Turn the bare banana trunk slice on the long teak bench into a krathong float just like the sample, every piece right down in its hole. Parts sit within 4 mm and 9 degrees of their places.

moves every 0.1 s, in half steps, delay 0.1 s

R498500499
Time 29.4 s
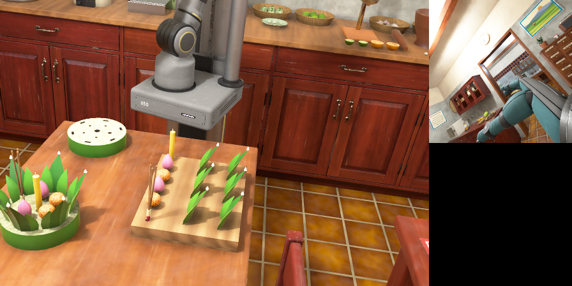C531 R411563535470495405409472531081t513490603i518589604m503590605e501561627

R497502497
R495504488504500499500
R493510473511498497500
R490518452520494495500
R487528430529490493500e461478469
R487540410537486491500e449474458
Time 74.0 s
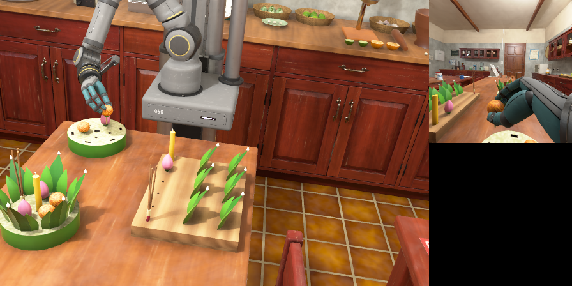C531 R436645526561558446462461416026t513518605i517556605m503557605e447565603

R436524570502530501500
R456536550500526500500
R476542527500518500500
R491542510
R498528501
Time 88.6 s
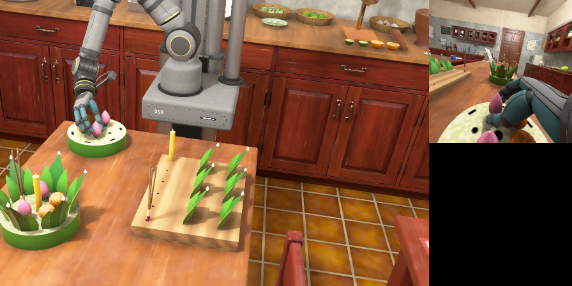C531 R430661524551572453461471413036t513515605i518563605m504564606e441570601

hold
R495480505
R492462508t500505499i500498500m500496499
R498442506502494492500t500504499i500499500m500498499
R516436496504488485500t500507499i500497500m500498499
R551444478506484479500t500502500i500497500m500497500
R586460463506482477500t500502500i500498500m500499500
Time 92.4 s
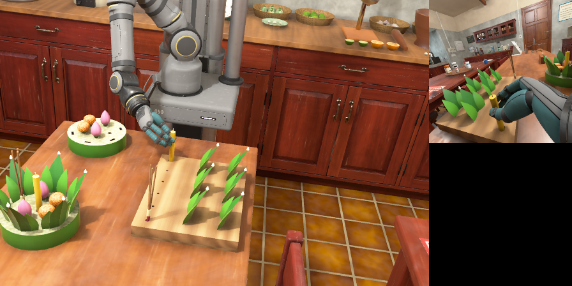C531 R483654504582553480480493402010t513527605i518550606m504549606e445569584

R501492498t500505499i500497499m500497499
R501484498
R500476500
R498468499
R500464500
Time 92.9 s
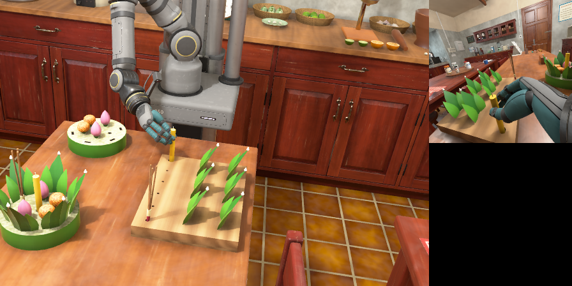C531 R483651504582553480480494402009t513527605i518549605m504548605e448566586

R500464500
R500474500
hold
hold
hold
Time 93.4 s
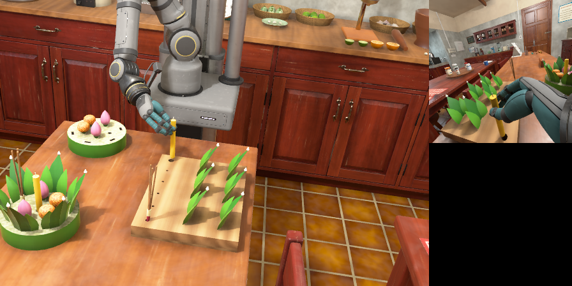C531 R483646505582553480480494402009t513527605i518549605m504548605e453563587

hold
R489486503
R474472512
R450462524502500501500
R428462537
R407466548501500502500
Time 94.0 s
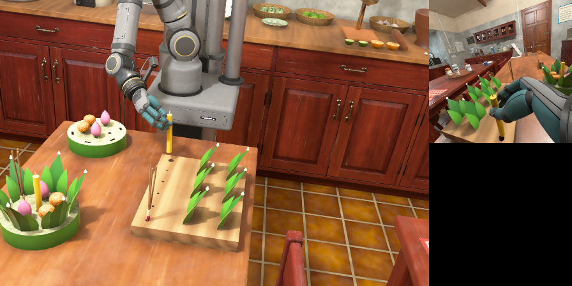C531 R479642506582553480480494402009t513527605i518549605m504548605e456560589

R394472555
R387476559
R385482559
R383488560
R383492560502498501500e456520526
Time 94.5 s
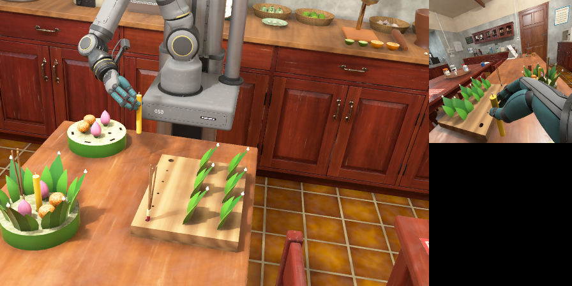C531 R457636518581554479480494402009t513527605i518549605m504548605e458559595

R383500558e450526526
R390508556501500502500e446530525
R412524545501500502500
R436536533
R464544517
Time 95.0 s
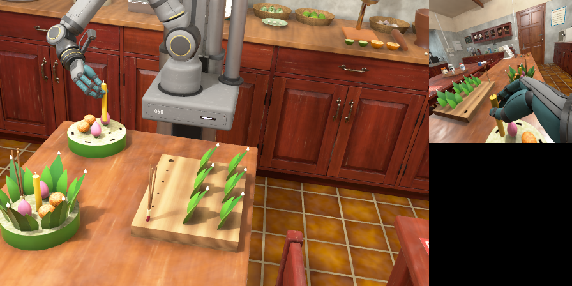C531 R433636530581555480480494402009t513527605i518549605m504548605e448564600

R484542506
R496528501
R501514498
hold
hold
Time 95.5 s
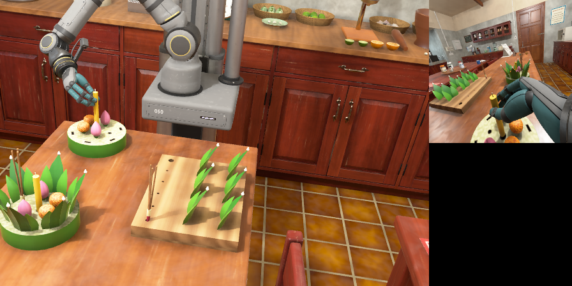C531 R429644533581556481480494402009t513527605i518549605m504548605e442569600

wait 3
R501502498502500501500
R501506498
R501508498
R501510498
R501512498
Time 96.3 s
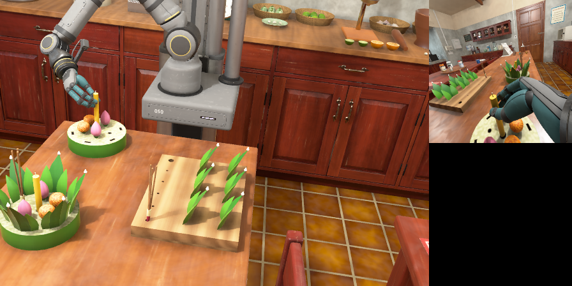C531 R429645532581556481480495402009t513527605i518549605m504548605e441569600

R501514498
R498516499
R498516499
hold
hold
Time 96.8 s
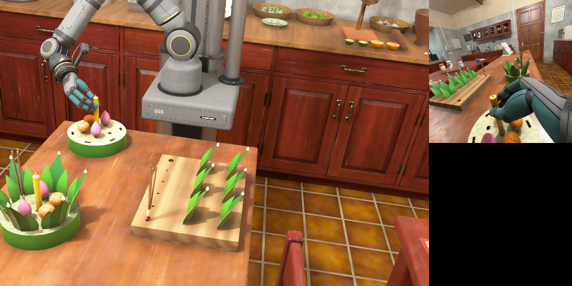C531 R429648532581556481480495402009t513527605i518549605m504548605e440571600

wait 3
R501500498
hold
hold
R501506498
R500514500
R500518500
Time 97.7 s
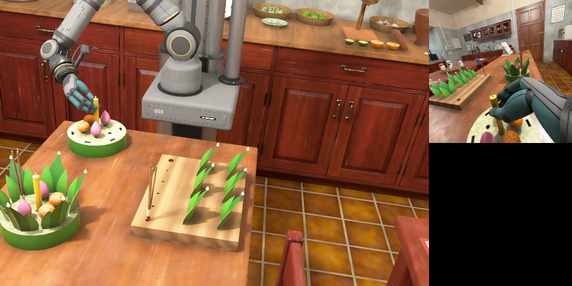C531 R429648532581556481480495402009t513527605i518549605m504548605e439571600

R500518500t500504499i499498500m500499500
R501512498t500501500i500499500
Rt500499500i500501500m500501500
Rt500499500
Rt500498500i500502500m500502500
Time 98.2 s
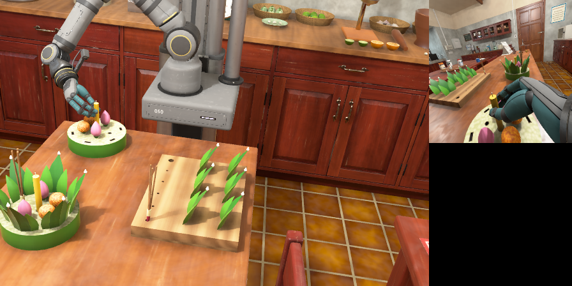C531 R429652532581556481480495402011t513526605i518550605m504549606e438573600

Rt500497500i500503500m500503500
Rt500495500i500505500m500507500
R500500500t500497500
Ri500503500
hold
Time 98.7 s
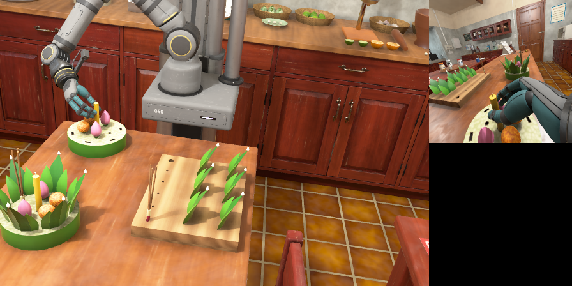C531 R429652532581556481480495402021t513522605i518556605m504556606e438573600

hold
hold
hold
R485488502
R470478504501498502500
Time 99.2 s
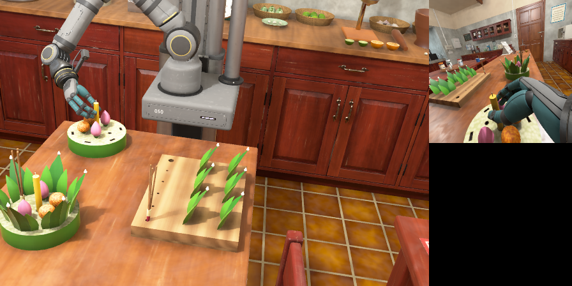C531 R428651532581556481480495402022t513522605i518556605m504557606e438573600

R468470504506490508500
R480470497510478515500t500503500i500499500m500499500
R501472490513468522500t500502500i500498500m500498500
R515476483514464526500
R529478477513464528500
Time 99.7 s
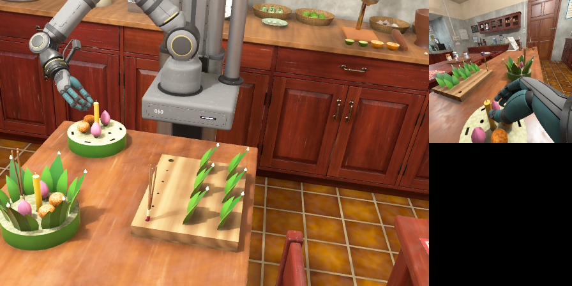C531 R424646533576564495493500400019t513524605i518555605m504555606e439571597

R536480472511464530500
R547480469508462531500
R555482465508462531500
R564482461506462531500
R571484459504464532500
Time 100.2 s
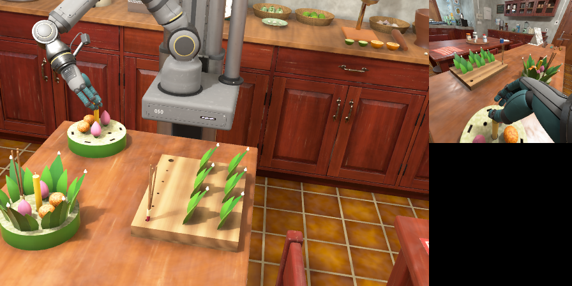C531 R433642527558579519520509402018t513524605i518554605m504555606e446566591

R576486456502464532500
R583486454502464532500
R588488451500462531500
R592488450498462532500
R596490449496462532500
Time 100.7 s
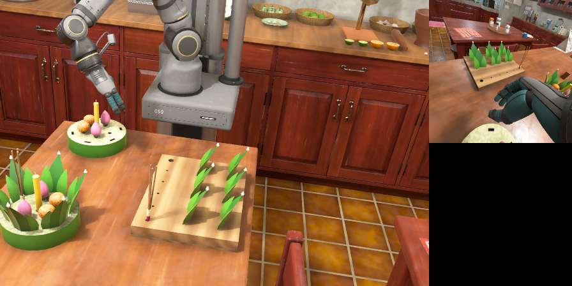C531 R449640518530589533543518411018t513524605i518554605m504555606e457561586

R599490447494464531500
R601492446492464529500
R603494447490464528500
R603496447488464530500
R606496445486462529500
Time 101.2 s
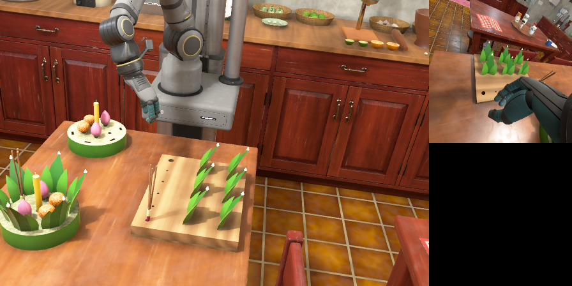C531 R470639507500595533561526425018t513524605i518554605m504555606e465559581

R605498447485462527500
R605500447483462526500
R603502449481464526500
R601502448479464525500
R598502451479464523500
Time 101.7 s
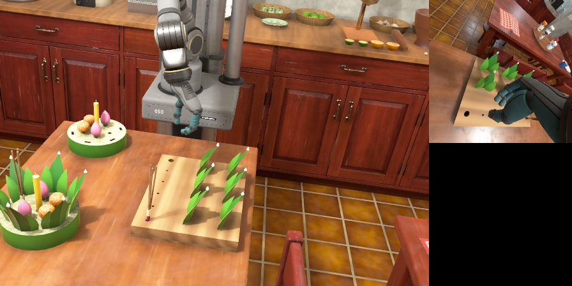C531 R494639494470594515574533442018t513524605i518554605m504555606e473560572

R593504452478462521500
R588506455476462521500
R584508456474462520500
R579510459475464518500
R574512462473464518500
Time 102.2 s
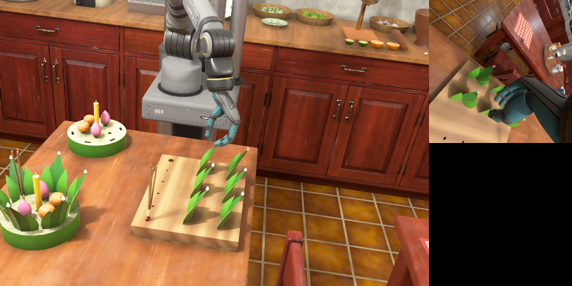C531 R512640483455589489583537458018t513524605i518554605m504555606e479564564

R565514465471464515500
R560516470471462515500
R550516474470462513500
R542518476470462511500
R532520480471464509500
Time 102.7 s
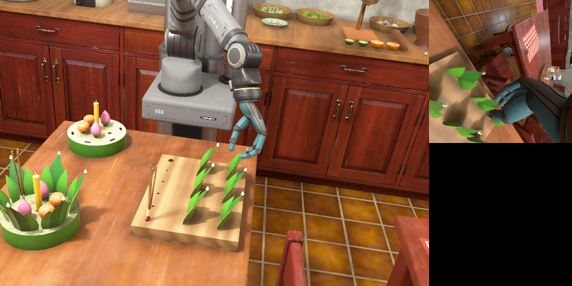C531 R525643475453578458588539474018t513524605i518554605m504555606e485566561

R523520483471464509500
R513520489472468505500
R506520493476472504500
R501514496485482502500
hold
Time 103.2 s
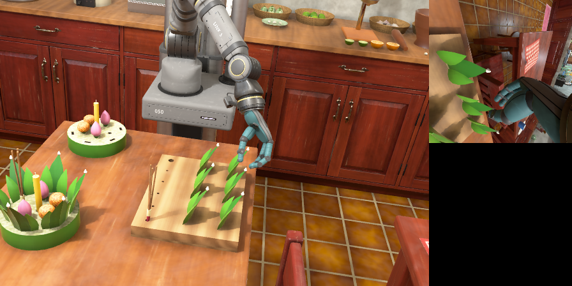C531 R529647472462565435591540486018t513524605i518554605m504555606e487566561

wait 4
R498500501
hold
R498498501
R498498501
hold
hold
hold
R489516493500498500500
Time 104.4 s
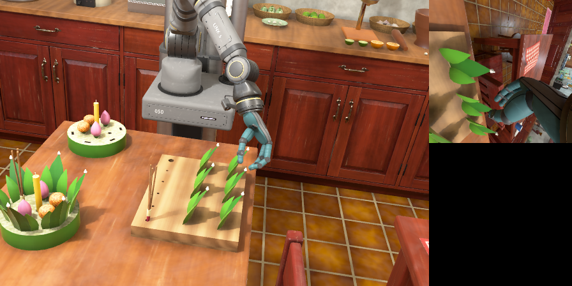C531 R529647472462565434591540487018t513524605i518554605m504555606e487565561

R483532487
R475544483
R477542484
R481536487
R486526490
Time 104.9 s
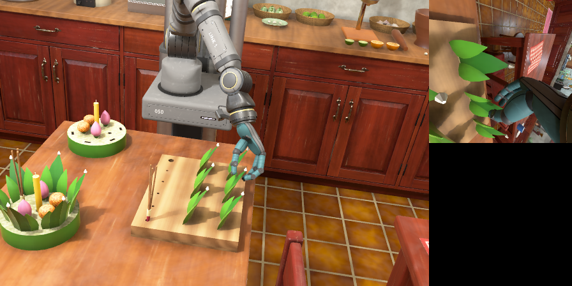C531 R525655469463565434591540488018t513524605i518554605m504555606e487569557

hold
hold
R498500499
R498500499t500504500i500497500m500497500
Rt500506500i500495500m500494500
Rt500506500i500495500
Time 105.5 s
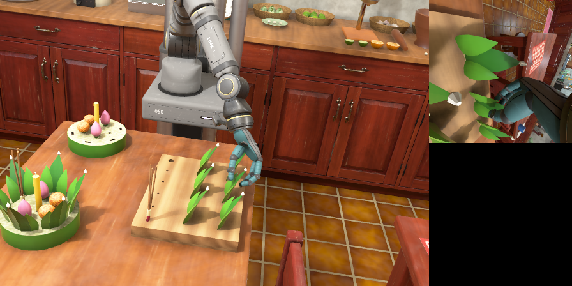C531 R524657468463565434591540488017t513525605i518554605m504554606e487569556

Rt500506500i500494500m500494500
Rt499506500i500494500m500494500
Rt499506500i500494500m500494500
R498498499t500503499i499498499m500499499
R498492499t501504498
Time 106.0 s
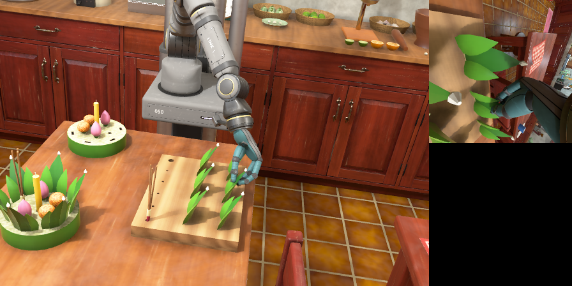C531 R524657468463565434591540488001t512532606i518546606m503545606e487569556

R498482499
R498474499
R500468500t500503499i500498499
R498464499
R498462499e481494509
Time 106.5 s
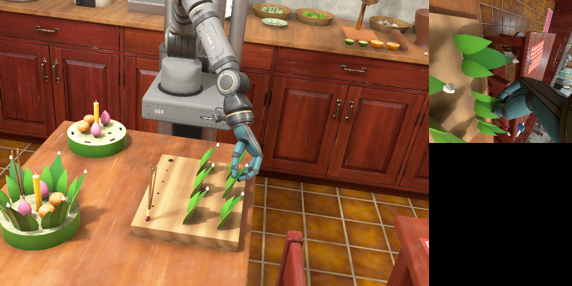C531 R524653468463565434591540488001t513533605i517547605m503547605e484568558

R498472499e484496506
Re491498504
hold
hold
R499478502498502499500
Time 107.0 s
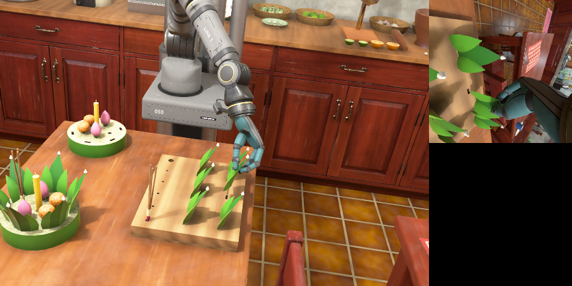C531 R524649468463565434591540488001t513533605i518547605m503547605e482568559

R498452501498508499500
R491420504500516500500
R484398506502524501500
R472384511502530501500
R461380515501534498500
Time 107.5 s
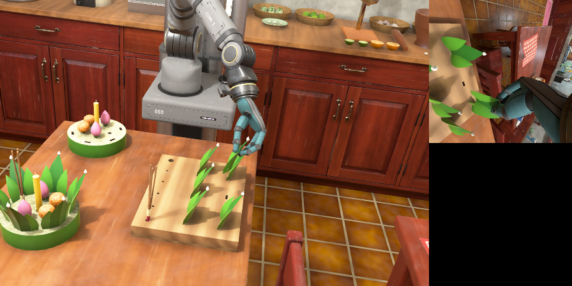C531 R521632469455565439589540477001t513533605i518547605m503547605e483563566

R449384522501536498500
R435390526501536498500
R425400534500538500500
R414410537500538500500
R404422541500540500500
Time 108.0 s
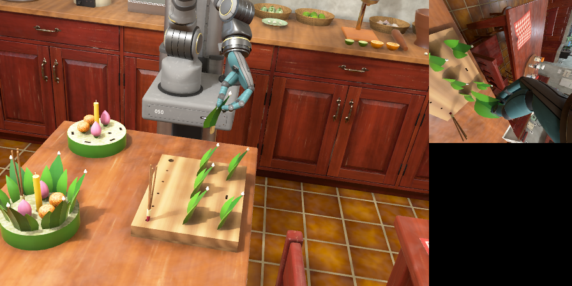C531 R507610476441565453580539454001t513533605i518547605m503547605e484556579

R396434543502540501500
R389446545502540499500
R384458548501538498500
R381472549501538498500
R381482551500538500500
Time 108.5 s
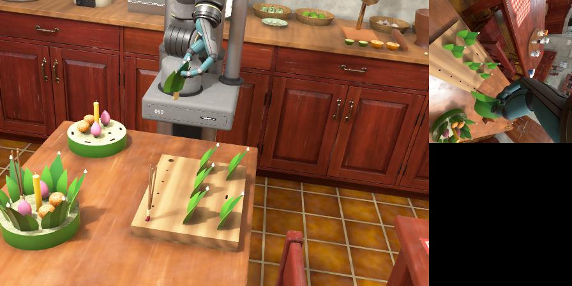C531 R486599485431566470566538435001t513533605i518547605m503547605e486554590

R379496551502538501500
R379508551502540501500
R380520549500540500500
R384530548500540500500
R388544547500538500500
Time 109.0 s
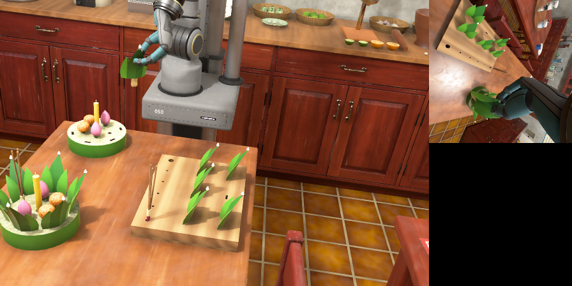C531 R461600497426567491544538419001t513533605i518547605m503547605e488553598

R391556544501538498500
R398570541501540498500
R405580537500540500500
R417594532500540500500
R429604527500538500500
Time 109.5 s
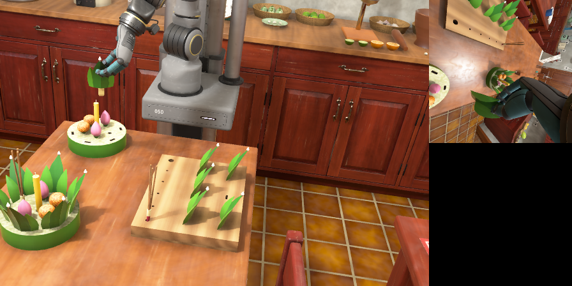C531 R438613507427567512519538409001t513533605i518547605m503547605e487553598

R442614522500538500500
R457618515498536499500
R471612509498530499500
R482600504498522499500
R492578500500514500500e461516459
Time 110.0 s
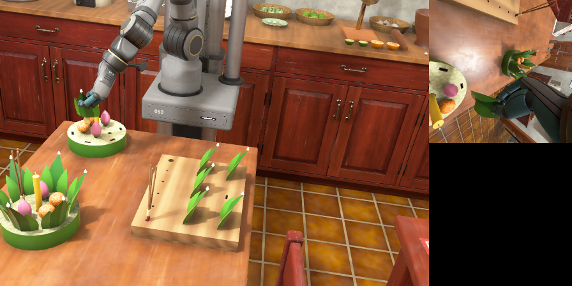C531 R428638512433568531495537407001t513533605i518547605m503547605e478555587

R498558499
R500534500
R500516500
hold
hold
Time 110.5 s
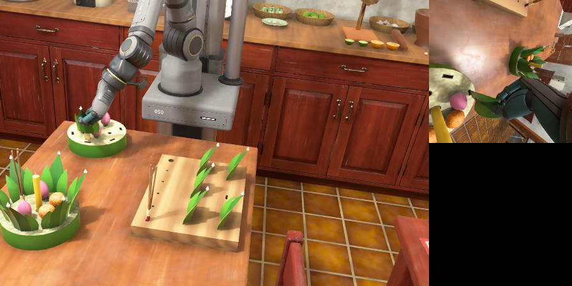C531 R427647512435568534491537408001t513533605i518547605m503547605e473557581

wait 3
R498502499500502500500
R499506498500504500500
R499510498
R500512500
R499514502
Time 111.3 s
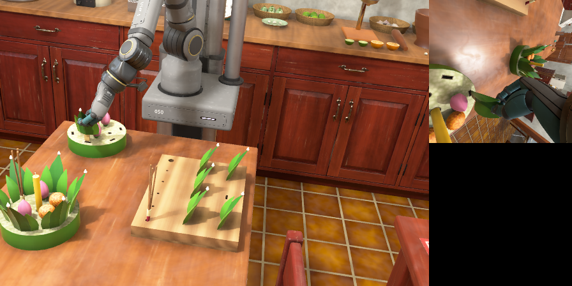C531 R427649512435568535489537408001t513533605i518547605m503547605e472558580

R499514502
R500510500
hold
hold
hold
hold
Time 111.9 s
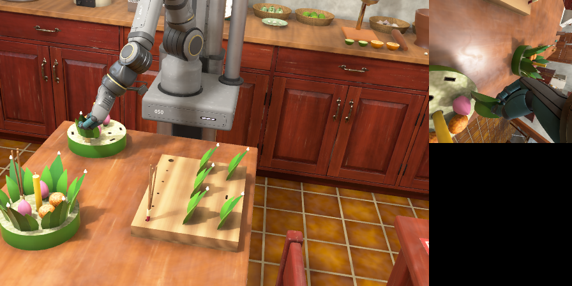C531 R427651512435568535489537408001t513533605i518547605m503547605e471558579

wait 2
R500508500
R500516500
R500522500
R498522499t500502500
R498516499t500501500i500499500
Rt500499500i500501500m500501500
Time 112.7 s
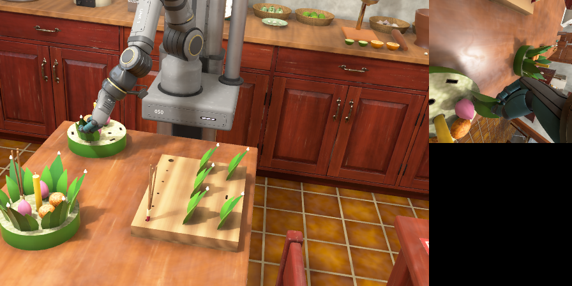C531 R427654512435568535489537408002t513532605i518547605m503547605e470559577

Ri500502500m500502500
Rt500498500i500502500m500503500
Rt500497500i500503500m500503500
Rt500495500i500504500m500504500
hold
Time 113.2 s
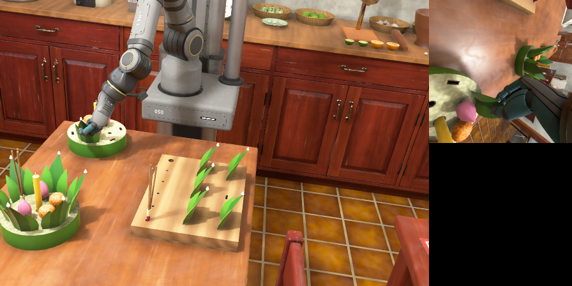C531 R427655512435568535489537408008t513530605i518550605m503550605e470559577

hold
Rm500501500
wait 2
R506482493
R512466485
R521450477500492500500
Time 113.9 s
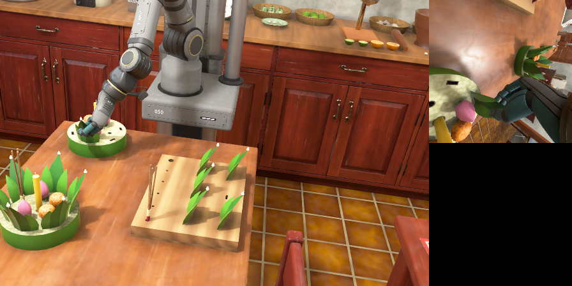C531 R428653511435568535489537408013t513526605i518552605m503553605e471559577

R526448474500484500500t500498500i500502500m500502500
R537456470500472500500
R550468468502462501500t500498500
R568480460502456501500
R583484452500454500500
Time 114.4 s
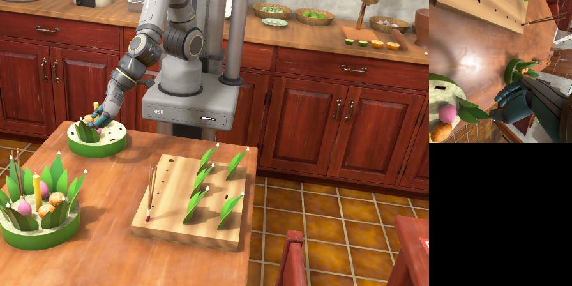C531 R435644505430567523505538408017t512524605i518554605m503554605e474557581

R597488445500454500500
R605490441499456502500
R612492437499456502500
R614494435500458500500
R614496435500460500500
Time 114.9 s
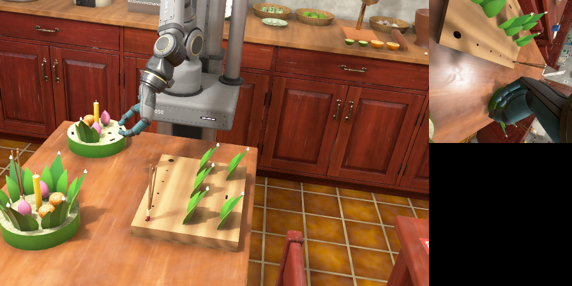C531 R460642490425566497538538416018t512524605i518554605m503554605e477557579

R612496437500462500500
R612498437500464500500e492520452
R612500437500464500500
R611500434500462500500
R611502434500462500500
